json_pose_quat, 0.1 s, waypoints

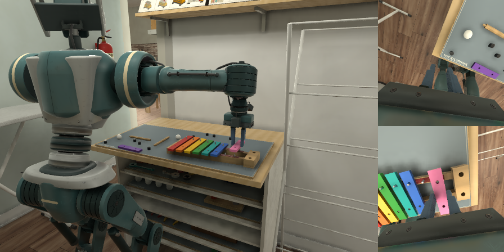R 300 -502 89, 0 0 -100, -18 -98 0, 27. L 318 202 129, 0 0 -100, 0 -100 0, 28. Base. Camera -698 -621 460, 91 30 -29, 30 -95 -2
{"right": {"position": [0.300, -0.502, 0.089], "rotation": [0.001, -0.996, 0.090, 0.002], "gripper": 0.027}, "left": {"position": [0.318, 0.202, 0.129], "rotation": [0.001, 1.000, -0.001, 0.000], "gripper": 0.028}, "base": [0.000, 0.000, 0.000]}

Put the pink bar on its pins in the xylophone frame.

{"right": {"position": [0.299, -0.499, 0.076], "gripper": 0.018}, "left": {"rotation": [-0.001, 1.000, -0.006, 0.000]}}
